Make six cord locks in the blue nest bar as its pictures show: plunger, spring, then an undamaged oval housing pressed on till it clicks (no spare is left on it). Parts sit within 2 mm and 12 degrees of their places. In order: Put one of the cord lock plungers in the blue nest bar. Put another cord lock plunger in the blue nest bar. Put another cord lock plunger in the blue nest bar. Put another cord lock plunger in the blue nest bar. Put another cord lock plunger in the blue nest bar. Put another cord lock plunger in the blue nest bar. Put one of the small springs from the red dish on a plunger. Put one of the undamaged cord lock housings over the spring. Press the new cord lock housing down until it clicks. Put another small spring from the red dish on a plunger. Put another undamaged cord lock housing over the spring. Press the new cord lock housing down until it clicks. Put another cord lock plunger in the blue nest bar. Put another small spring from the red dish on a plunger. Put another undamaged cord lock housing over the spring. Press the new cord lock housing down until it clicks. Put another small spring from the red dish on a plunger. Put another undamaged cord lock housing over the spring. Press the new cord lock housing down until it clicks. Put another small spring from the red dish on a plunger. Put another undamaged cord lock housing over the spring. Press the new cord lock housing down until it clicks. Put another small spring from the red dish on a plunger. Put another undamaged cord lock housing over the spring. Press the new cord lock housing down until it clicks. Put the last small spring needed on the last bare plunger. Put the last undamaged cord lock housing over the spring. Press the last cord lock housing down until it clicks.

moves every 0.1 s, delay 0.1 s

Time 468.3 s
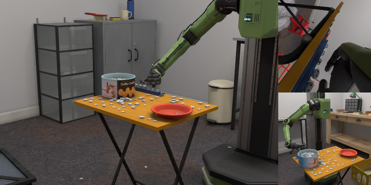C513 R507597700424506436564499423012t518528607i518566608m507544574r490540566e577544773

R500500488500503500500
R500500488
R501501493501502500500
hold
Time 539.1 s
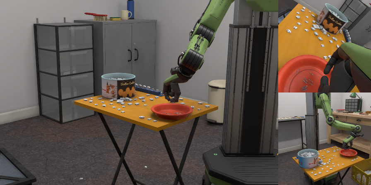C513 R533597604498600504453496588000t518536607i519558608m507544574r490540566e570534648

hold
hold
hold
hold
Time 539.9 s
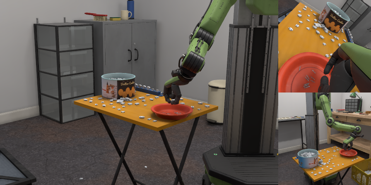C513 R534598603498600503451496587000t518536607i519558608m507544574r490540566e570538649

hold
R500500500500500500500
R500501500
R501505501e500505500
R501513500e500514500
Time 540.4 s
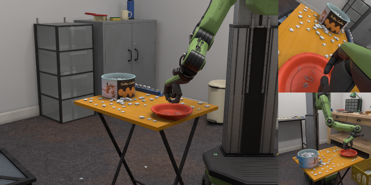C513 R534597603497600503451496587000t518536607i519558608m507544574r490540566e570538649

R500521500e500521500
R500524499e500522499
R500522500e500522500
R501517500e500519500
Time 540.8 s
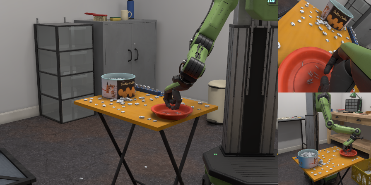C513 R534605603497600503451496587000t518536607i519558608m507544574r490540566e570545649

R500508500e499510500
hold
hold
hold
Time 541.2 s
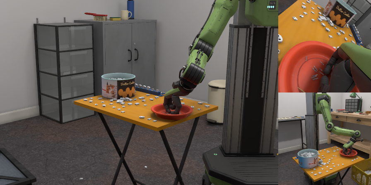C513 R534609603497600503451496587000t518536606i519558608m507544574r490540566e570550649

hold
R500500500
R499500499501501499500
R498500499
R498500500
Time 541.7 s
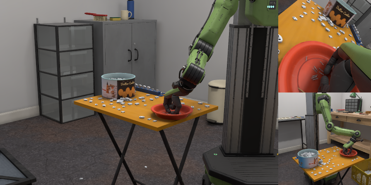C513 R534610603498600503451496587000t518536606i519558608m507544574r490540566e570550649

R498500501
R498500501
hold
R499500500
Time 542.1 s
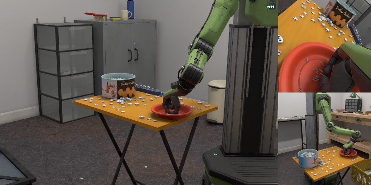C513 R533609603498600504451496587000t518536606i519558608m507544574r490540566e569549648

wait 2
Rt499500500
R500501500
R500503500
hold
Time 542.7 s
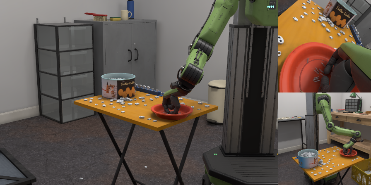C513 R533610603498600504451496587000t517536606i519558608m507544574r490540566e569549648

hold
Rt500503501i500496501
hold
Rt501503501i501496501
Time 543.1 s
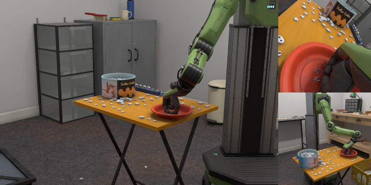C513 R533610603498600503451496587000t517538606i519556608m507544574r490540566e569549648

Rt501503500i501496500
Rt500503500i500497500
Rt501500500i500499500
Rt501502498i500498498m500500497r500500498
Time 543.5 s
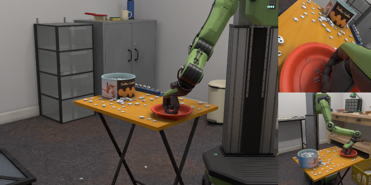C513 R533610603498600503451496587000t517540606i519553608m507544574r490540566e569549648

Rr500500497
Ri500497499m500500497r500500497
Rm500500497r500500497
hold
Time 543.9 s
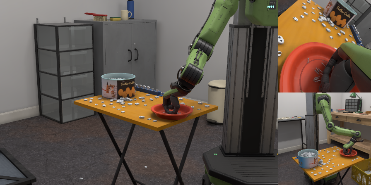C513 R533610603498600503451496587000t518540605i519552607m507544571r490540563e569549648

Rm500500497r500501498
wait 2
R501501501m500500499r500501498
R501496501
R501488500e500491500
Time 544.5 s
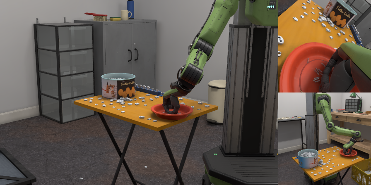C513 R533610603498600503451496587000t518540606i519552607m507544567r490541560e569549648

R500479500e500480499
R500472500e499475500
R500473501e499477501
R500475501e499477500
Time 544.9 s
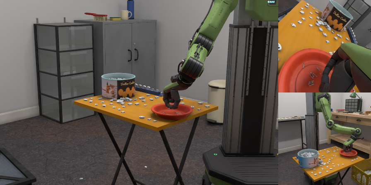C513 R533602603498600504451496587000t518540606i519552607m507544567r490542559e569542648

R500478501e500478500
R500478500e500477499
R500477500e500477499
R500479500e500478499
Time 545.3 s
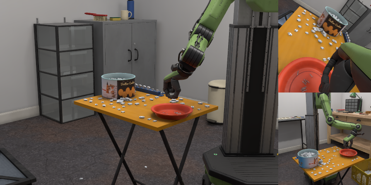C513 R533592603498600504451495587000t518540606i519552607m507544567r490542559e569532648

R500485501e501481499
hold
R500499500500500500500
hold
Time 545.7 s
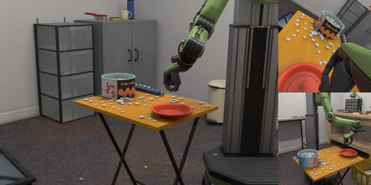C513 R533585603498600504451496587000t518540606i519552607m507544567r490542559e569525648

hold
hold
hold
Rt499502499 B500500492
B500500478
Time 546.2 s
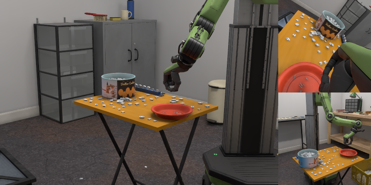C513 R533585603498600504451496587000t518540606i519552607m507544567r490542559e569525648

R500500501 B500500461
B500500447
R499500501500501500500 B500500437
B500500431
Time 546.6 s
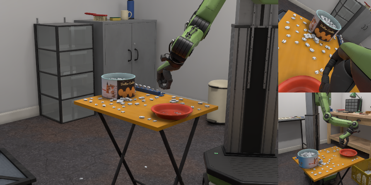C513 R524585616498600504460496592000t517540606i519552608m507544567r490542559e565525657

B500500428
B500500428
B500500434
B500500444
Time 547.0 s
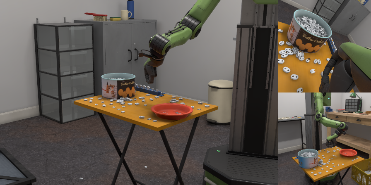C513 R511585645499600505481495598000t517540606i519552608m507544567r490542559e559525676

B500500457
B500500471
B500500487
R501499499
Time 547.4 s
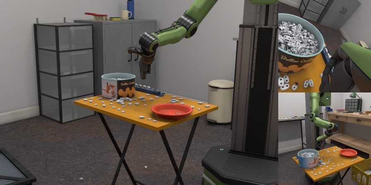C513 R505585664500600504494496600000t517540606i519552608m507544567r490542559e557525689

hold
hold
hold
hold
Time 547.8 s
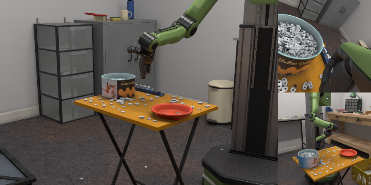C513 R505585665500600504495496600000t517540606i519552608m507544567r490542559e557525689

R499500500499497500500
R498499499499494500500
R497499499498491499500
R496499499498488499500
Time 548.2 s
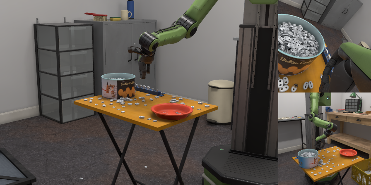C513 R505585665500600503491497600000t517540606i519552608m507544567r490542559e557525690

R495499499497485499500
R495498498497483499500
R495498497497482499500
R495498496498481499500
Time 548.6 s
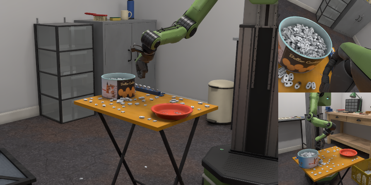C513 R503585664501600500470501595000t517540606i519552608m507544567r490542559e558526696

R496498497498481499500
R496498496498481500500
R496499496498482500500
R496499496499482500500
